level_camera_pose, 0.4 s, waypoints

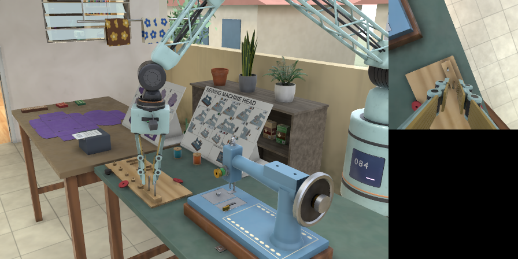R -153 534 1085, -6 100 -3, -99 -6 -8, 20. Base. Camera 610, 0 32 95, 100 1 0
R462633521494600497401494492020 B500500500

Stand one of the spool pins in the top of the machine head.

R462633521494600497401493492000 B500500499
